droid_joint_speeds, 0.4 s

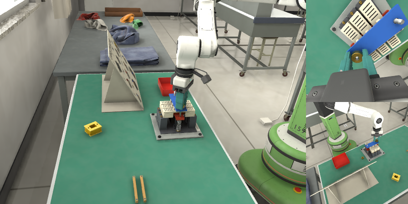R joints 46 93 -119 103 86 -61 113, 853 -61 136, 0 0 -100, -83 -56 0, 26. Torso joints 523. Base. Camera 1409 638 639, -46 -74 -49, -86 50 4

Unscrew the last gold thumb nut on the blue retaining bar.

[-0.03, 0.01, -0.06, -0.02, 0.01, 0.07, -2.05, 1.00, 0.017, 0.000, 0.000, 0.000]
